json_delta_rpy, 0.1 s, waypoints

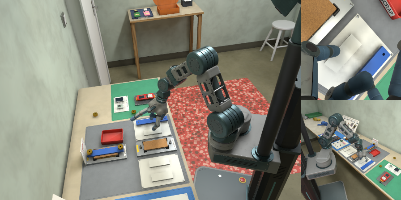R 482 8 63, 30 14 -94, 42 -91 0, 65, tips 0 -41 157, 119 0 143, 0 43 158, 23 0 98. Base. Camera 147 935 1004, 27 -74 -62, -96 -28 -8

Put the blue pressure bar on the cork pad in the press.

{"arm": {"position": {"x": 25.8, "y": -61.0, "z": 2.0}, "rotation": {"roll": -0.6, "pitch": 0.3, "yaw": 0.0}, "thumb": {"thumb_x": 0.0, "thumb_y": -0.1, "thumb_z": 0.0}, "index": {"index_x": -0.2, "index_y": 0.0, "index_z": 0.0}, "middle": {"middle_x": 0.0, "middle_y": -0.1, "middle_z": 0.1}, "ring": {"ring_x": -0.1, "ring_y": 0.0, "ring_z": 0.0}}}
